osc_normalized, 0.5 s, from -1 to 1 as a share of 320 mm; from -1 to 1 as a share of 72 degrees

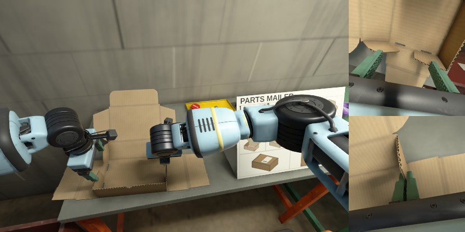R 550 -42 50, 44 -3 -90, -8 -100 0, 2. L 527 184 95, 20 -2 -98, -98 7 -20, 94. Base. Head -10 40. Camera 182 -15 552, 76 -13 -64, -17 -98 0

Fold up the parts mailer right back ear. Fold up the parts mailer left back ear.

[-0.018, 0.002, -0.012, -0.004, -0.087, -0.001, 1.00, 0.000, 0.000, 0.000, 0.000, 0.000, 0.000, -0.73, 0.000, 0.000, 0.000, 0.000, 0.000]
